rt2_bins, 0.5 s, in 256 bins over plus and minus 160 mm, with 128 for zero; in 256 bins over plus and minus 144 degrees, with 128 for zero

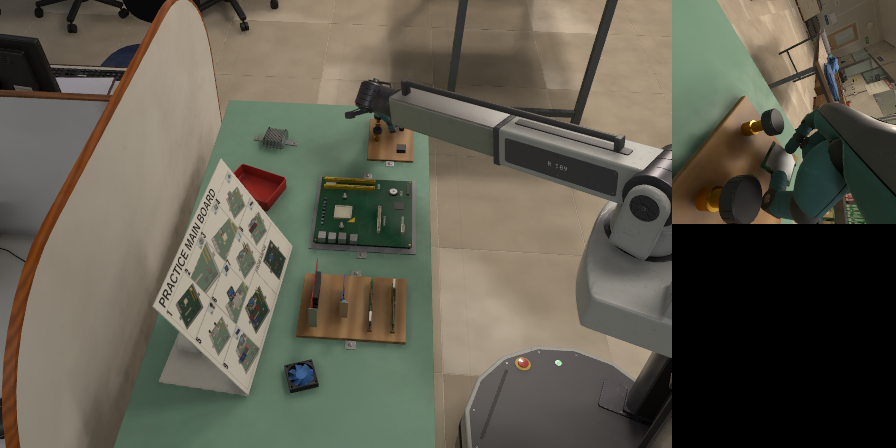R 744 -382 27, -37 -22 -90, 32 -94 9, 7, tips 18 27 104, 18 67 105, 7 32 70, -8 29 64, -17 31 56. Base. Camera 185 1138 1228, 31 -63 -71, -90 -44 0

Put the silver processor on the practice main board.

0 119 142 138 132 124 134 255 127 128 127 128 128 128 128 128 128 128 128 128 128 128 128 128 128 128
